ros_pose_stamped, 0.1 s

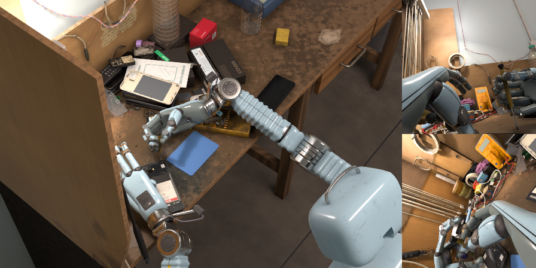R 785 -1 861, -51 84 17, 78 54 -32, 4, tips 17 77 127, 24 94 124, 7 100 128, -11 108 123, -28 111 106. L 791 80 822, 59 -54 -60, -73 -6 -68, 108, tips 15 -30 126, 25 -155 128, 6 -155 127, -9 -63 72, -21 -61 62. Camera 79 683 2145, 39 -47 -79, -77 -64 0
right_pose: {position: {x: 0.7845, y: -0.0006, z: 0.8613}, orientation: {x: -0.404, y: -0.503, z: -0.259, w: 0.719}}
right_gripper: {position: 0.0041}
right_thumb: {thumb_x: 0.0174, thumb_y: 0.0765, thumb_z: 0.1271}
right_index: {index_x: 0.0240, index_y: 0.0942, index_z: 0.1245}
right_middle: {middle_x: 0.0074, middle_y: 0.1000, middle_z: 0.1277}
right_ring: {ring_x: -0.0114, ring_y: 0.1084, ring_z: 0.1226}
right_little: {little_x: -0.0277, little_y: 0.1113, little_z: 0.1060}
left_pose: {position: {x: 0.7906, y: 0.0798, z: 0.8221}, orientation: {x: -0.574, y: 0.684, z: -0.446, w: 0.057}}
left_gripper: {position: 0.1080}
left_thumb: {thumb_x: 0.0149, thumb_y: -0.0302, thumb_z: 0.1264}
left_index: {index_x: 0.0246, index_y: -0.1552, index_z: 0.1278}
left_middle: {middle_x: 0.0062, middle_y: -0.1552, middle_z: 0.1270}
left_ring: {ring_x: -0.0093, ring_y: -0.0628, ring_z: 0.0717}
left_little: {little_x: -0.0207, little_y: -0.0610, little_z: 0.0624}

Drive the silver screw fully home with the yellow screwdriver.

right_pose: {position: {x: 0.7847, y: -0.0014, z: 0.8590}, orientation: {x: -0.405, y: -0.505, z: -0.257, w: 0.718}}
right_gripper: {position: 0.0000}
right_thumb: {thumb_x: 0.0191, thumb_y: 0.0830, thumb_z: 0.1251}
right_index: {index_x: 0.0226, index_y: 0.0861, index_z: 0.1214}
right_middle: {middle_x: 0.0081, middle_y: 0.1004, middle_z: 0.1273}
right_ring: {ring_x: -0.0113, ring_y: 0.1085, ring_z: 0.1226}
right_little: {little_x: -0.0276, little_y: 0.1106, little_z: 0.1063}
left_pose: {position: {x: 0.7911, y: 0.0797, z: 0.8207}, orientation: {x: -0.573, y: 0.684, z: -0.447, w: 0.058}}
left_thumb: {thumb_x: 0.0141, thumb_y: -0.0286, thumb_z: 0.1260}
left_ring: {ring_x: -0.0096, ring_y: -0.0630, ring_z: 0.0712}
left_little: {little_x: -0.0199, little_y: -0.0611, little_z: 0.0623}
